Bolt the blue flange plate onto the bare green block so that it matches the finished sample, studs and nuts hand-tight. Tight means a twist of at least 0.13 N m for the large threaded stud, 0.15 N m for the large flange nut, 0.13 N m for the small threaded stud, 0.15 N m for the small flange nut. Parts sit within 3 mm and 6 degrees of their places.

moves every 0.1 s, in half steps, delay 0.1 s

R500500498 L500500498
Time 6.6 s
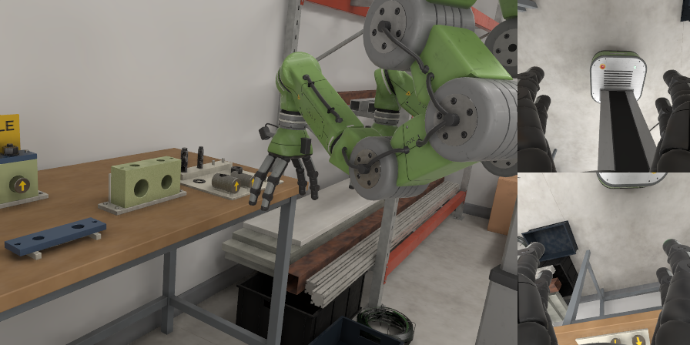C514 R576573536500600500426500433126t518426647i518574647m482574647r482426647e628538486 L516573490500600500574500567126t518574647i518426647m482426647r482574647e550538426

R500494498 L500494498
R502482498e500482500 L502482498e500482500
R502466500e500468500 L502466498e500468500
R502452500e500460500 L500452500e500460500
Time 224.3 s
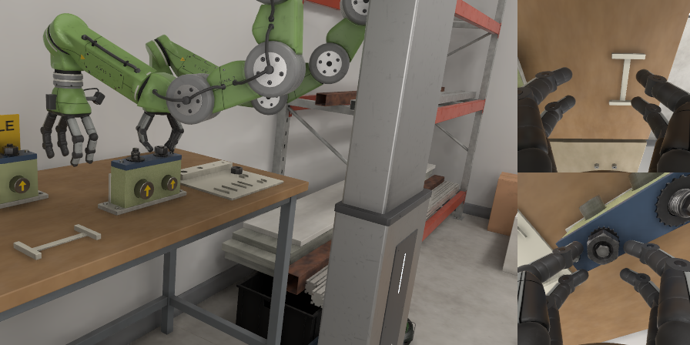C514 R432570573500600500417500445044t518470647i518530646m482528646r482472646e506527565 L396564506500600500582500443070t518543646i518457646m482457646r482543647e467525488

R495496487502386502500
R499498485502386502500
R503498484500386500500
R506498483500386500500
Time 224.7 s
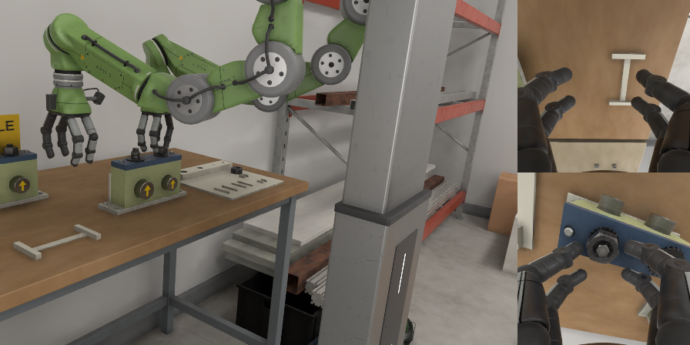C514 R430569571499600500486500401044t518470646i518530646m482529646r482471647e506525564 L396564506500600500582500443070t518543646i518457646m482457646r482543647e467525488

R510500484500386502500
R511498486500386502500
R515498489500386500500
R516498491500386500500
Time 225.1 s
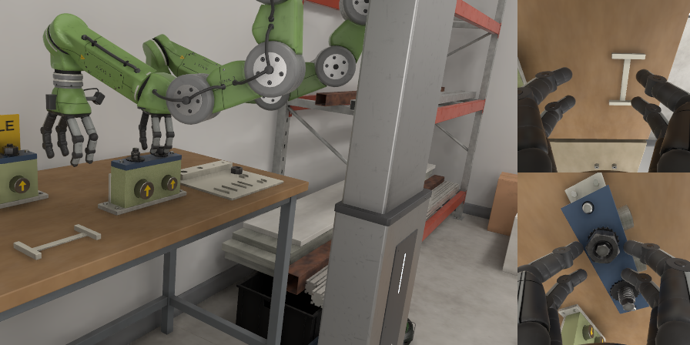C514 R431569567499600499565500424044t518470646i518530646m482529646r482471647e507524563 L396564506500600500582500443070t518543646i518457646m482457646r482543647e467525488

R520498494500386500500
R521498498500386502500
R520498502498386500500
R520500504498384500500
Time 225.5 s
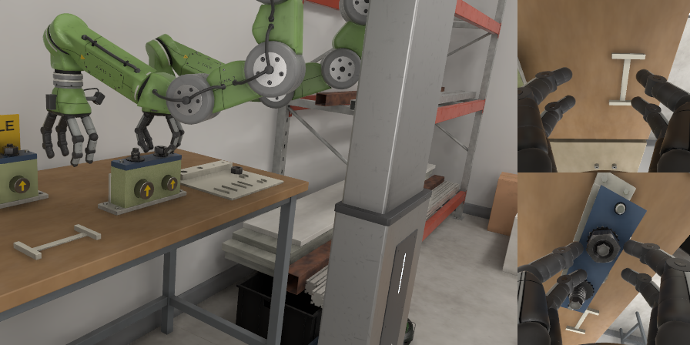C514 R434569566500600498600500497044t518470646i518530646m482529646r482471647e510522562 L396564506500600500582500443070t518543646i518457646m482457646r482543647e467525488

R517498508500386500500
R516498512500386500500
R514498513500386500500
R511500515500384500500
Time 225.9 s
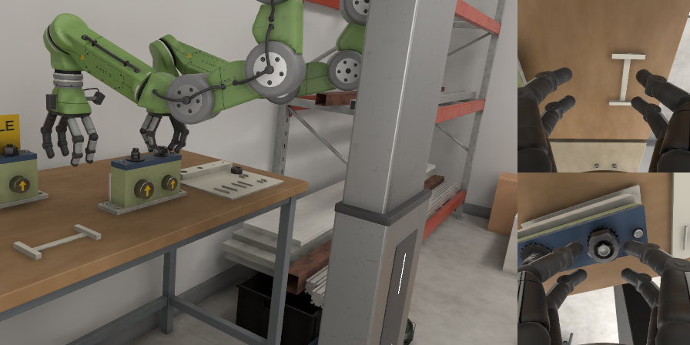C514 R437569567502600498568500573044t518470646i518530646m482529646r482471647e512519563 L396564506500600500582500443070t518543646i518457646m482457646r482543647e467525488

R507500516500384500500
R505498515500396500500
R503498513500414500500
R502498511500442500500
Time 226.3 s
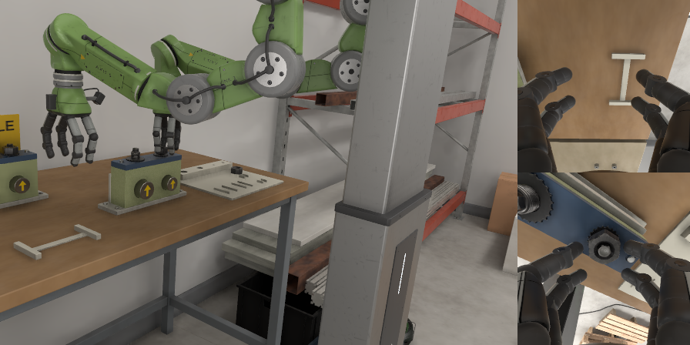C514 R438569570503600500493500600044t518470646i518530646m482529646r482471647e513516563 L396564506500600500582500443070t518543646i518457646m482457646r482543647e467525488

R501498504500472500500
hold
hold
hold
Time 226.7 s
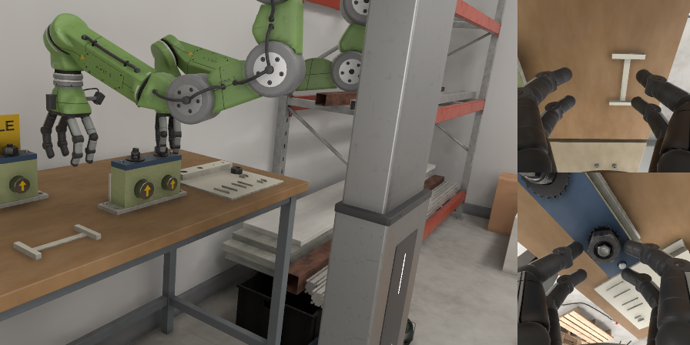C514 R438569571503600501467500594044t518470646i518530646m482529646r482471647e513514564 L396564506500600500582500443070t518543646i518457646m482457646r482543647e467525488

R504498501500504500500t500505500i500495500m500495500r500505500
R504498499500510500500t500511500i500489500m500490500r500510500
R503498497500528500500t500504499i500494499m500495499r500506499
R504498493500550500500t500511496i500483494m500483494r500517494
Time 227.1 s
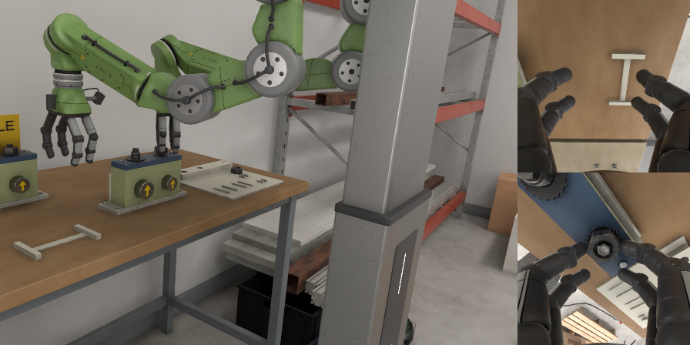C514 R438569571503600501472500596034t518476647i518525647m482523646r482477647e513514564 L396564506500600500582500443070t518543646i518457646m482457646r482543647e467525488

R503500488500578500500t500520491i500469486m500472487r500528487
R501500486500600500500t500526488i500464482m500468483r500532483
R499498485500612500500i500466484m500480490r500521489
R495498487500614500500t500528488i500464482m500481491r500519490
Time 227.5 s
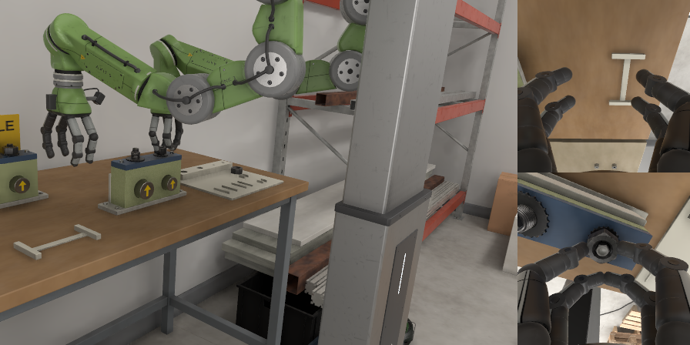C514 R438569568503600499533500595027t518478645i518521645m482505639r482495639e513517563 L396564506500600500582500443070t518543646i518457646m482457646r482543647e467525488

R492498488500614500500
R490498492500616500500m500481490
R487498493500616500500
R486498497500614500500t501525489i500463482m500482490r500519490
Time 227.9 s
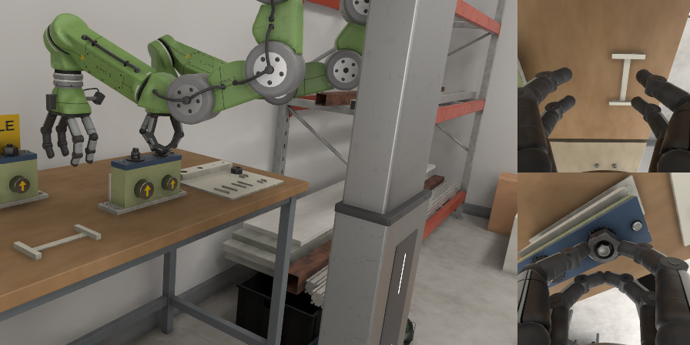C514 R436569566502600497592500538027t518479645i518522645m482505640r482495640e511520563 L396564506500600500582500443070t518543646i518457646m482457646r482543647e467525488

R487498501502614500500t501524490i500464483m500483491r500517491
R487498503502616500500i500465484m500484491
R487498505500616502500t500523491i500466485m500485492r500516492
R490498510500614502500t500522491i500468485m500486492r500514492
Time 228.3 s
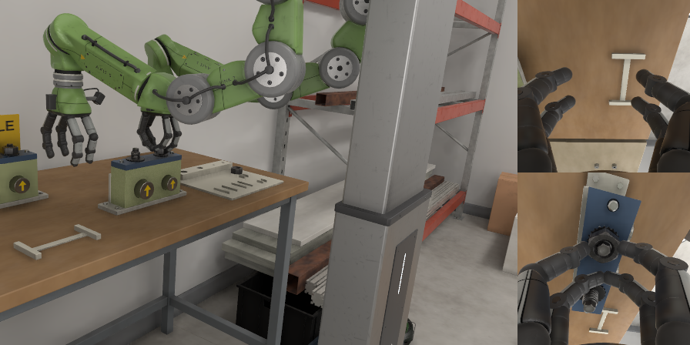C514 R432569566499600497590500456027t519479645i518522646m482505640r482495641e508523563 L396564506500600500582500443070t518543646i518457646m482457646r482543647e467525488

R493498513500614500500t500521491i500469486m500487493r500514493
R495498515500614500500t500520492i500470487m500489494r500512494
R499498516500614500500i500471488m500489495
R501498516500616500500m500490495r500511494
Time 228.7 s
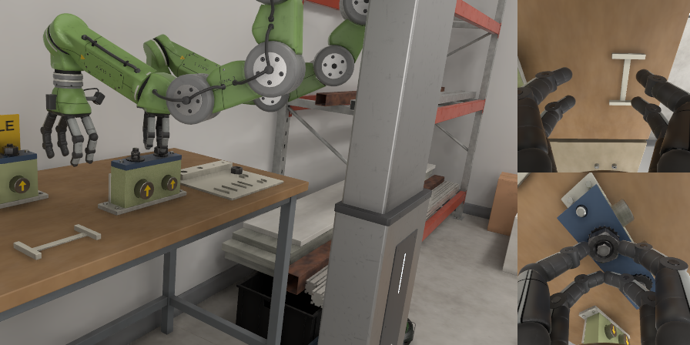C514 R430569569497600499528500404027t518479646i518522646m482505641r482494641e507525563 L396564506500600500582500443070t518543646i518457646m482457646r482543647e467525488

R505500515500616500500t500519493i500472489
R509500516500616500500m500490495r500510495
R513498515500614500500i500473489m500491495
R514500513500614500500t500518493r500509495
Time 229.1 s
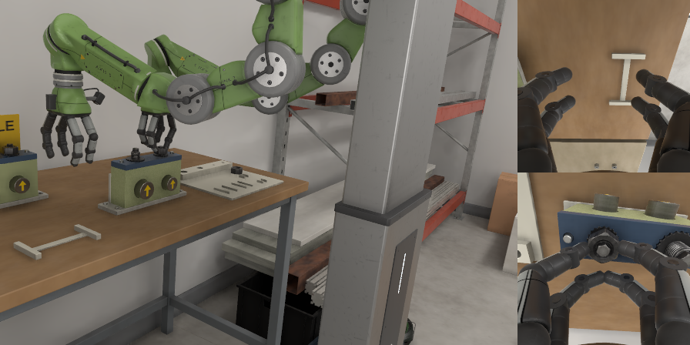C514 R430570572498600501446500416027t518478646i518522646m482506641r482494641e506527564 L396564506500600500582500443070t518543646i518457646m482457646r482543647e468525488

R516500510500614500500i500474490m500492496r500509496
R519498506500614500500i500475490r500508496
R520500504500616500500
R520500500500616500500
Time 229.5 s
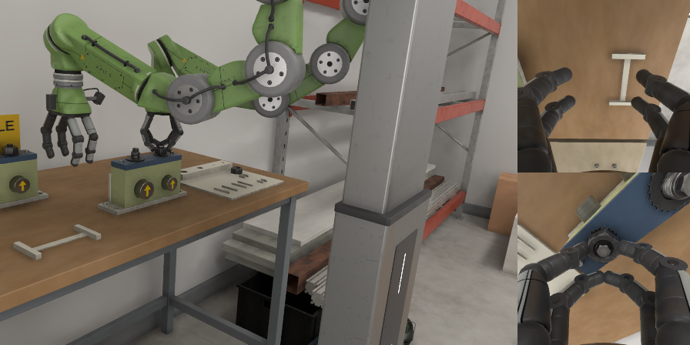C514 R433570574499600503401500484028t518479646i518522646m482506641r482494641e507529565 L396564506500600500582500443070t518543646i518457646m482457646r482543647e468525488

R521498498500614500500
R518498494500610500500
R514498493500596500500
R511500494500576500500
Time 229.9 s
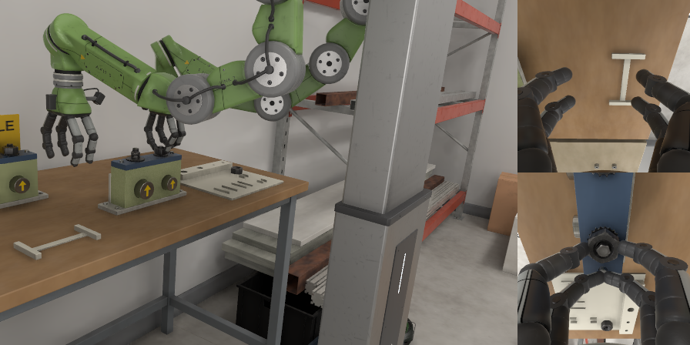C514 R437570573502600502421500561028t518479646i518522646m482506641r482494641e509531565 L396564506500600500582500443070t518543646i518457646m482457646r482543647e467525488

R507498495500542500500
R504498499
R504498501500502500500
hold
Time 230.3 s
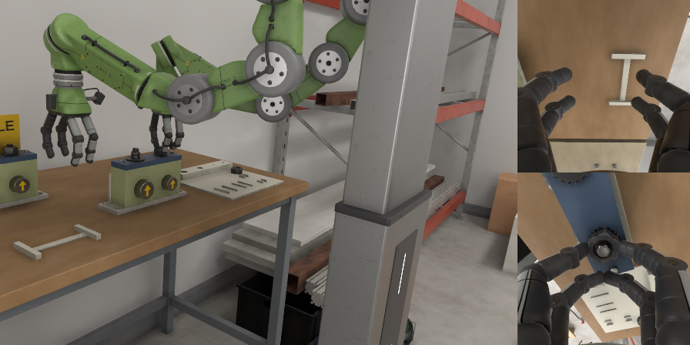C514 R437570572502600502440500580028t518478646i518522646m482506641r482494641e509532564 L396564506500600500582500443070t518543646i518457646m482457646r482543647e467525488

Rt501513495i499481493m500494497r500506497
R502498500500496500500t500504499i500493498m500498499r500502499
R502500502500490500500t500499500i500501500m500501500r500499500
R501500504500472500500i500501500m500501500r500499500
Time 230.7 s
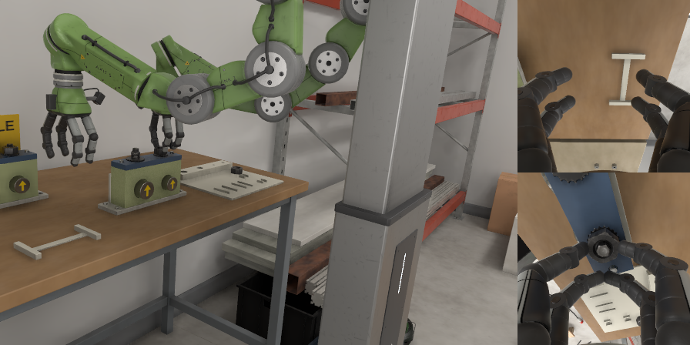C514 R437570573502600502438500579029t518477646i518522646m482506641r482494641e509532564 L396564506500600500582500443070t518543646i518457646m482457646r482543647e467525488

R499500506500452500500t500499500i500502500m500502500r500498500
R494498507500424500500t500498500i500502500m500502500r500498500
R491498506500400500500t500494500i500505500m500508502r500492502
R487498505502388500500t500492500i500507500m500516504r500484504
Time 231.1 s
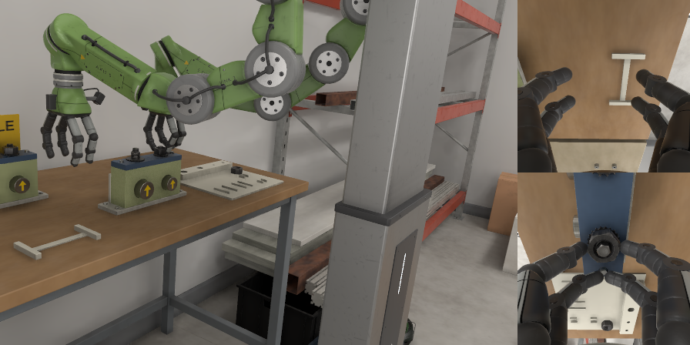C514 R436570574502600503411500545036t518474646i518526646m482509641r482491642e508531565 L396564506500600500582500443070t518543646i518457646m482457646r482543647e467525488

R487498503502384500500i500507500m500517504r500483504
R488496497502384500500t500499500i500502500m500513503r500487503
R489498496502386500500t500502500i500498500r500492501
R490498492502386502500m500504501
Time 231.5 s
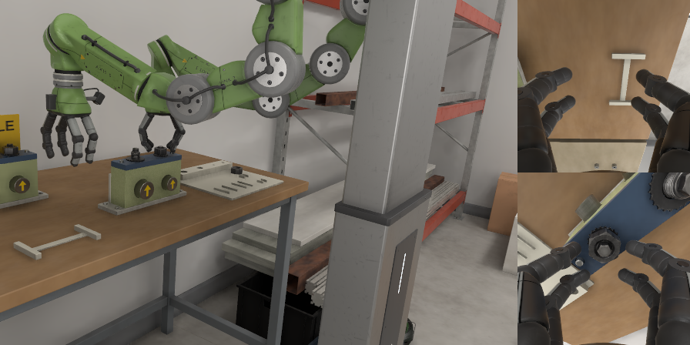C514 R432570574499600504407500463048t518468646i518532646m482526646r482474646e507529564 L396564506500600500582500443070t518543646i518457646m482457646r482543647e467525488

R492498490500386502500
R495498487500386502500
R497498485502386502500m500501500
R499498484502386502500
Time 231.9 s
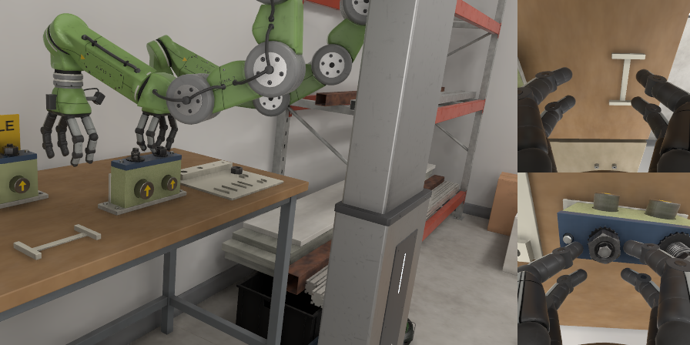C514 R430570571495600501465500406044t518470646i518530646m482529646r482471646e507528564 L396564506500600500582500443070t518543646i518457646m482457646r482543647e467525488

R503498484500384502500
R507498485500384502500
R511498488500386502500
R513498488500386502500
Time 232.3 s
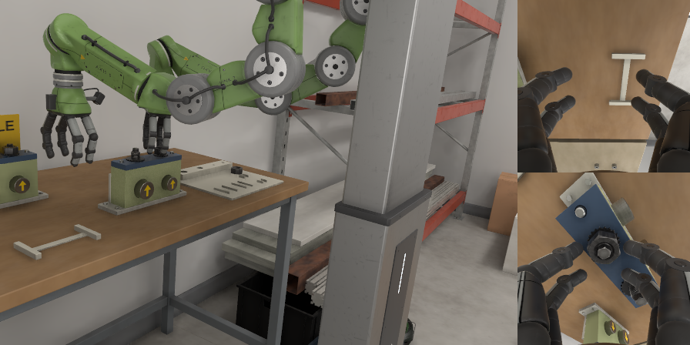C514 R430570568494600497548500412044t518470646i518530646m482529646r482471646e508527564 L396564506500600500582500443070t518543646i518457646m482457646r482543647e467525488

R516498491500386500500
R518498494500386500500
R517498496498386500500
R519498498498386500500
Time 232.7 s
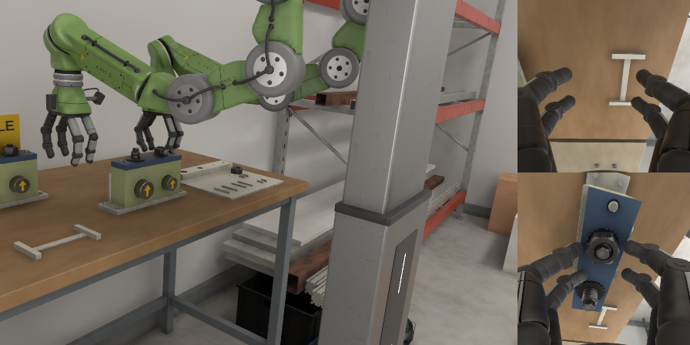C514 R433570566499600493597500477044t518470646i518530646m482529646r482471646e509525564 L396564506500600500582500443070t518543646i518457646m482457646r482543647e467525488

R518498502498386502500
R517498506498384502500
R516498510500386500500
R514498513500386500500
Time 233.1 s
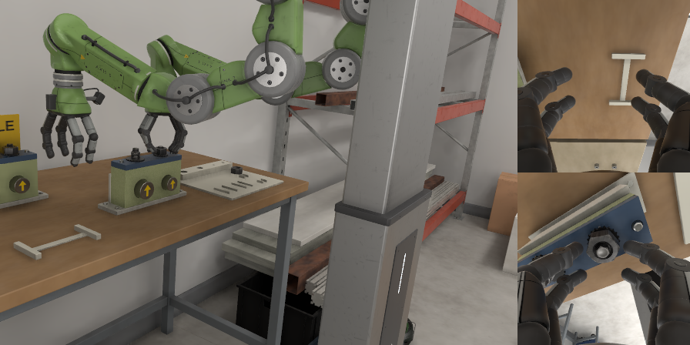C514 R436569566504600493582500558044t518470646i518530646m482529646r482471646e510521564 L396564506500600500582500443070t518543646i518457646m482457646r482543647e467525488

R512498513500386500500
R509500514500386498500
R507500516500388498500
R503498513500404500500
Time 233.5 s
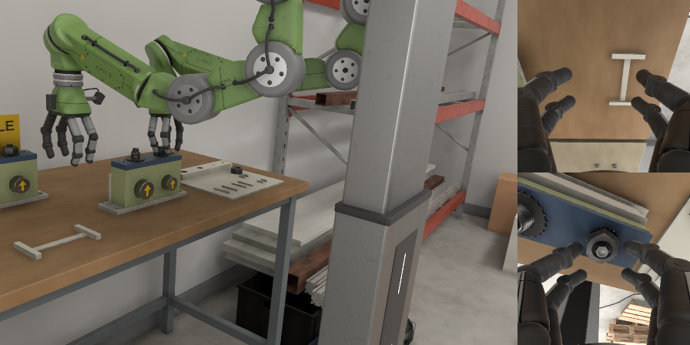C514 R438570569509600499512500599044t518470646i518530646m482529646r482471646e509516564 L396564506500600500582500443070t518543646i518457646m482457646r482543647e467525488

R502498511500426500500
R503498507500458500500
hold
R504498501500498500500
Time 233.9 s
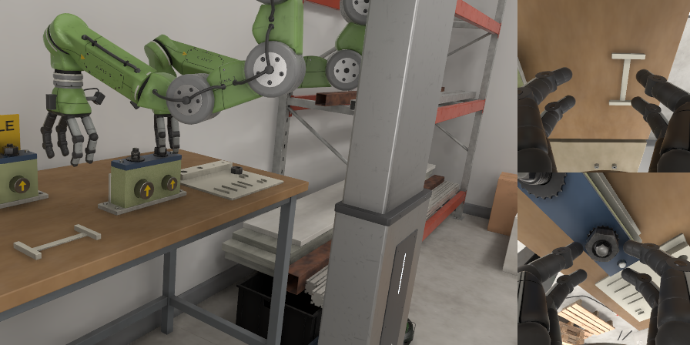C514 R438569571509600503467500594044t518470646i518530646m482529646r482471646e510513563 L396564506500600500582500443070t518543646i518457646m482457646r482543647e467525488

R502498500
Rt500502500i500498500m500498500r500502500
R502500498500504500500t500508500i500492500m500492500r500508500
R504498499500510500500t500503500i500499500m500499500r500501500
R505498497500528500500t500508498i500489497m500488497r500511497
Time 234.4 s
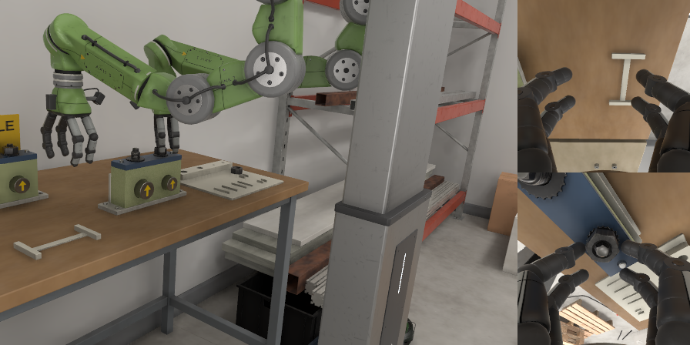C514 R438570571509600503469500595035t518475646i518526646m482525646r482475646e509513563 L396564506500600500582500443070t518543646i518457646m482457646r482543647e467525488

R503498495500548500500t500516494i500476491m500477491r500523491
R502498490500576500500t500517494i500475491m500476491r500523492
R501498486500602502500i500478492m500486495r500514495
R499498485500612502500t501517494i500477491m500494498r500506498
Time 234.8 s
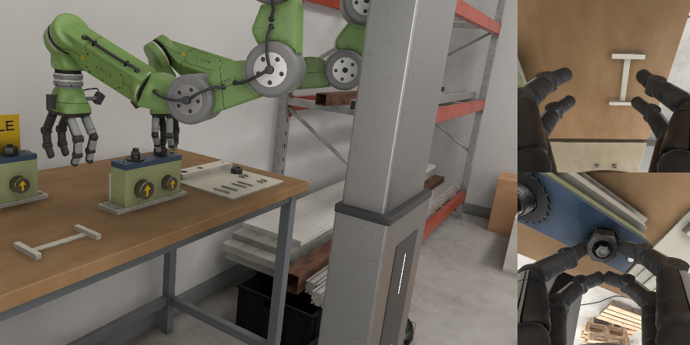C514 R438570569510600499512500599030t518476646i518522645m482506640r482494640e509514564 L396564506500600500582500443070t518543646i518457646m482457646r482543647e467525488

R497498487500614500500t501520492i500474489m500491496r500509496
R492498490500614500500t500523491i500470487m500487494r500513494
R490498492500614500500t500525489i500466484m500484491r500516492
R489496496500616500500t500525489i500465483m500483491r500517491
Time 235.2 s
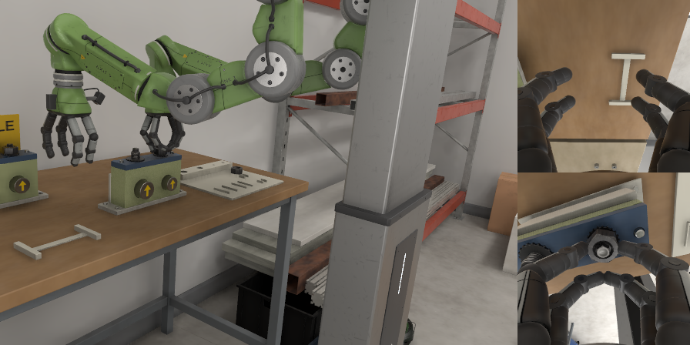C514 R436570566506600492582500557029t518477646i518522645m482505640r482494640e509519564 L396564506500600500582500443070t518543646i518457646m482457646r482543647e467525488

R488498497500616500500t500528488i500461481m500480489r500520489
R485498501500616502500
R487498503500614502500
R491498506500614500500
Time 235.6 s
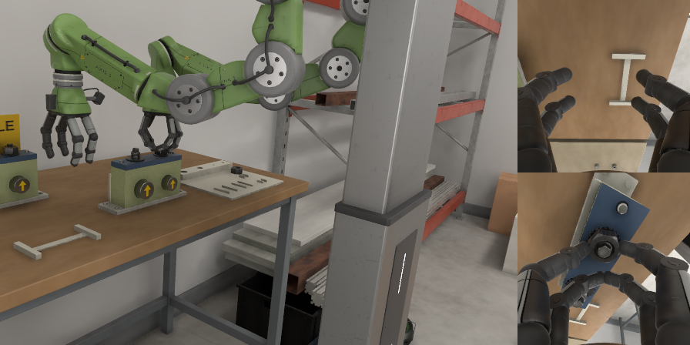C514 R433570566498600491597500476028t518479645i518523646m482505640r482495640e509524564 L396564506500600500582500443070t518543646i518457646m482457646r482543647e467525488

R490498508500614500500t500525490i500463483m500483491r500517491
R492498510500616500500t500524490i500465484m500484492r500516492
R495498513500614500500t500523490i500466484m500485492r500515492
R499498516500614500500t500522491i500467486m500487493r500513493
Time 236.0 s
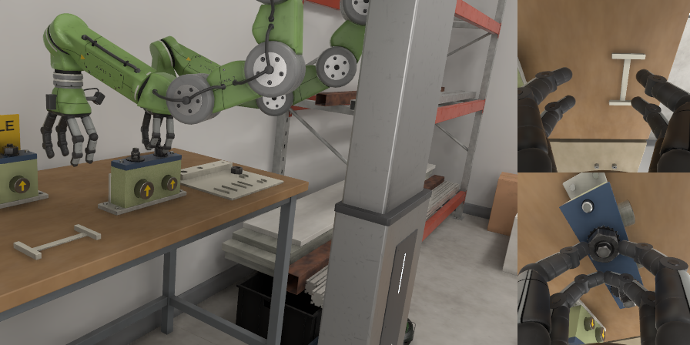C514 R430570568492600495547500412028t518478646i518522646m482505641r482495641e510528564 L396564506500600500582500443070t518543646i518457646m482457646r482543647e467525488

R503498517500616500500t500521492i500469487m500488494r500512494
R505498515500616500500i500470487m500489494r500511494
R507498514500614500500t500520493i500470488r500511495
R512498513500614500500i500471488m500490495r500510495
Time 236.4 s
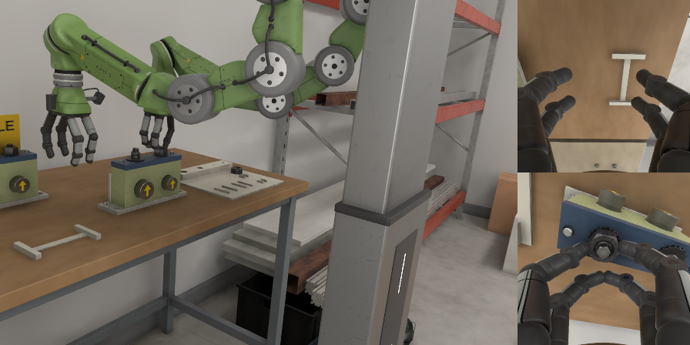C514 R430570571491600503465500406029t518478646i518523646m482505641r482494641e510530564 L396564506500600500582500443070t518543646i518457646m482457646r482543647e467525488

R514498511500616500500t500519493i500472489r500509496
R516498510500616500500i500473489m500492496r500508496
R517498506500614500500t500518493i500474490m500493496r500507496
R518498504500614500500t500517494i500475491m500494497r500506497
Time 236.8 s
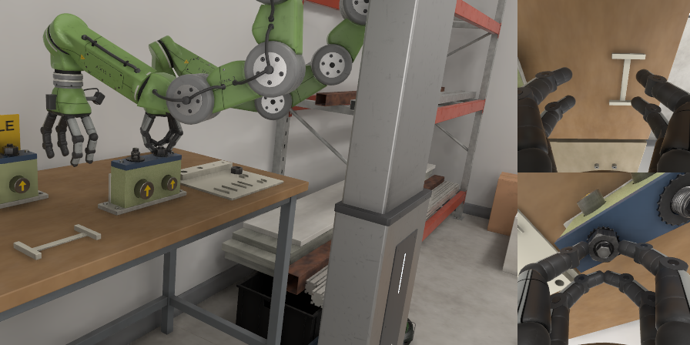C514 R432570574496600509407500464029t518478646i518523646m482505641r482494641e509530563 L396564506500600500582500443070t518543646i518457646m482457646r482543647e467525488

R518498502500614500500t500516494
R519498498500616500500
R517498496500610500500m500494497
R514498493500596500500
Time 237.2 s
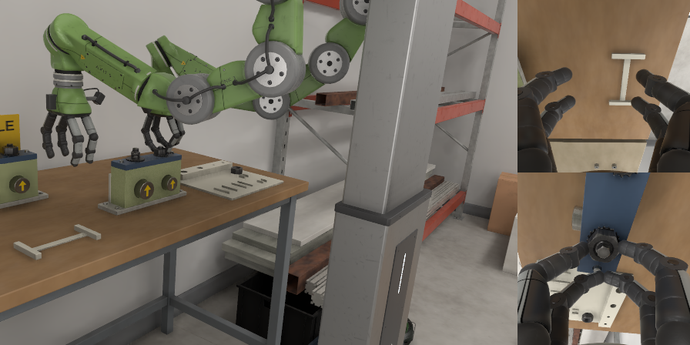C514 R436570574504600509411500546029t518478646i518523646m482506641r482494641e507530563 L396564506500600500582500443070t518543646i518457646m482457646r482543647e468525488

R511498494500574500500
R507498497498542500500
hold
hold
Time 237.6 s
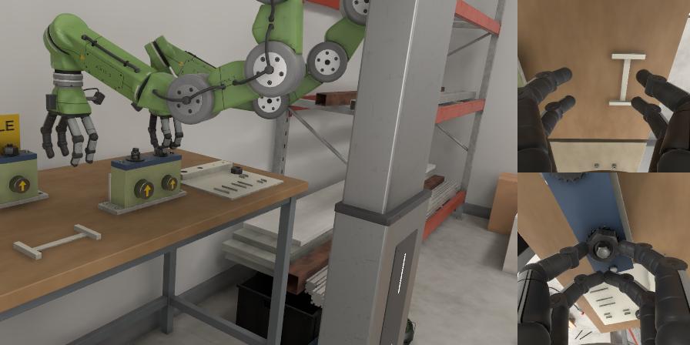C514 R437570572508600505440500580029t518477646i518522646m482506641r482494641e507530563 L396564506500600500582500443070t518543646i518457646m482457646r482543647e467525488

hold
hold
R504498501500496500500t500513496i500482494m500495498r500505498
R502498500500490500500t500504499i500494499m500498500r500502500
R502498502500474500500t500499500i500501500m500501500r500499500
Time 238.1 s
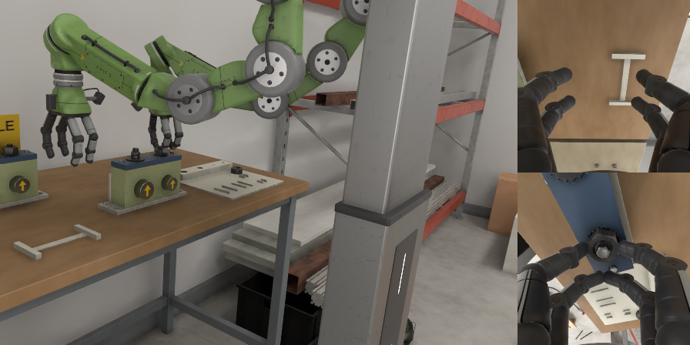C514 R437570573508600506439500579029t518477646i518522646m482506641r482494641e506530564 L396564506500600500582500443070t518543646i518457646m482457646r482543647e467525488

R499498504500452500500t500499500i500501500m500501500r500499500
R494500507500424500500t500498500i500502500m500502500r500498500
R492498507500402502500t500497500i500502500m500502500r500498500
R491498506500392502500t500494500i500505500m500508501r500492501
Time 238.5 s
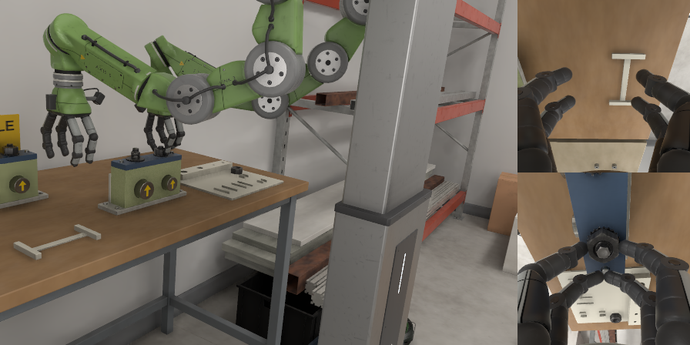C514 R436570573506600508416501554033t518476647i518524647m482508642r482492642e507530563 L396564506500600500582500443070t518543646i518457646m482457646r482543647e467525488

R489498504500390500500i500506500m500516503r500484503
R488498499500390500500t500498500i500505500m500517504r500483504
R489498496502390502500i500502500m500513503r500487503
R491498494502390502500i500499500m500508502r500493502
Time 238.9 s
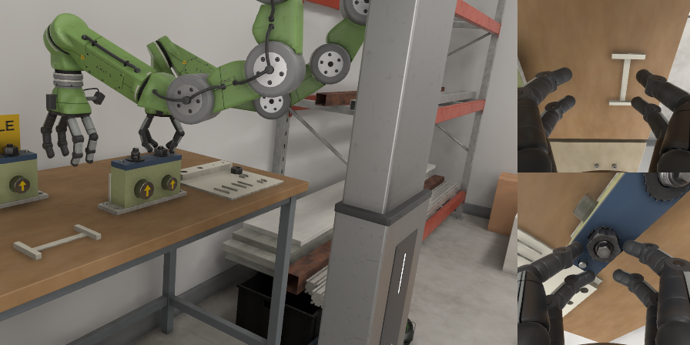C514 R433570574498600509403500477044t518470647i518530647m482521645r482479645e508530563 L396564506500600500582500443070t518543646i518457646m482457646r482543647e467525488

R492498490500390500500i500499500r500496501
R494498489500390500500
R496500489500390500500
R499498487500390500500
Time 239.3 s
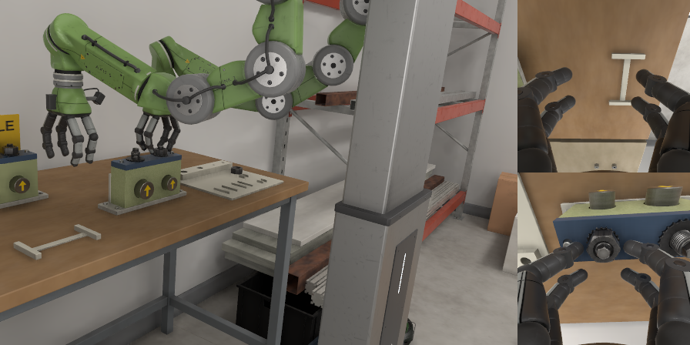C514 R430570572492600505450500414044t518470647i518530647m482529647r482471647e509530563 L396564506500600500582500443070t518543646i518457646m482457646r482543647e467525488

R501498486500392500500
R505498485500390500500
R509498486500390502500
R511498488500390502500
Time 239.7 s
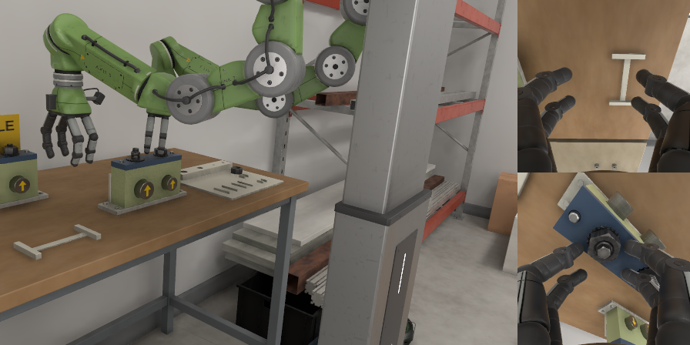C514 R430570569491600497528500404044t518470647i518530647m482529647r482471647e510529564 L396564506500600500582500443070t518543646i518457646m482457646r482543647e467525488

R514500491500390500500
R514498493500390500500
R516498493500390500500
R517498497500390500500
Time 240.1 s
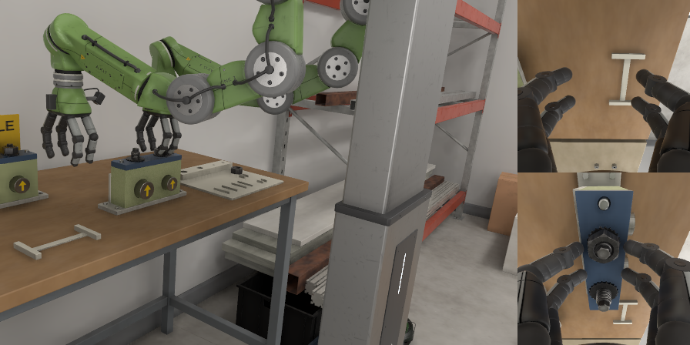C514 R432570566495600491589500454044t518470647i518530647m482529647r482471647e510526564 L396564506500600500582500443070t518543646i518457646m482457646r482543647e467525488

R518498500500392500500
R516498503500408500500
R514500503500430500500
R508498502500460500500
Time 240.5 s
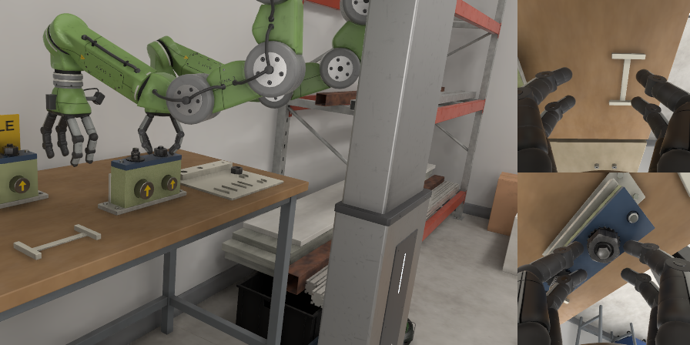C514 R435570566503600491596500528044t518470647i518530647m482529647r482471647e509522564 L396564506500600500582500443070t518543646i518457646m482457646r482543647e467525488

hold
R502498500500498500500
hold
R504498501t500503500i500497500m500497500r500503500
